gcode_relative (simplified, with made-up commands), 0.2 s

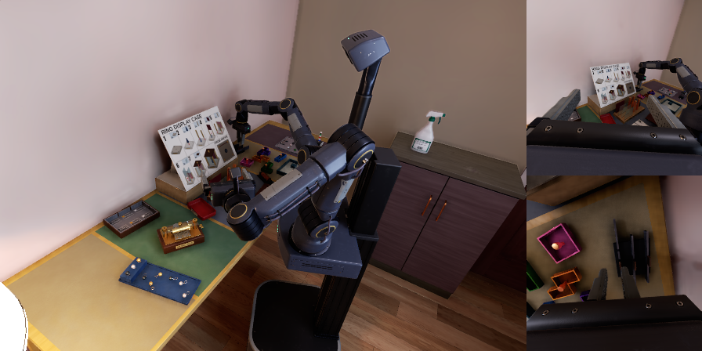R 447 -657 939, 0 1 -100, 78 -62 -1, 22. L 369 265 1294, 41 -91 -7, -91 -41 0, 110. Base. Camera 235 993 1779, 3 -84 -54, -99 -9 10

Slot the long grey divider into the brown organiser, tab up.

T1 G91 G1 X0.5 Y-0.2 Z-1.5
